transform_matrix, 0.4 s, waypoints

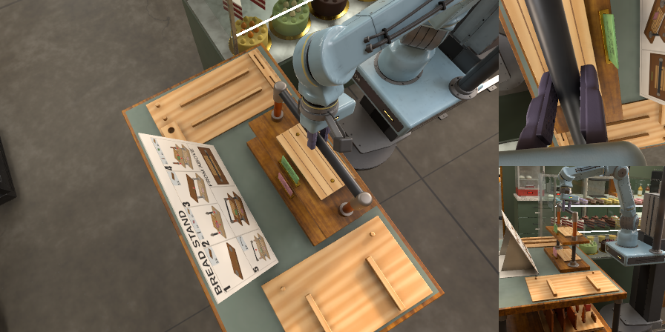R 589 180 304, 13 31 -94, 99 3 14, 20. Base. Camera 798 332 853, -11 -30 -95, -87 48 -5
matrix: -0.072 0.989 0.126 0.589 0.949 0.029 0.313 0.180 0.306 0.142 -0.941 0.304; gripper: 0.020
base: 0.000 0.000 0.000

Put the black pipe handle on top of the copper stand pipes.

matrix: -0.070 0.990 0.126 0.589 0.949 0.027 0.313 0.180 0.306 0.142 -0.941 0.305; gripper: 0.034
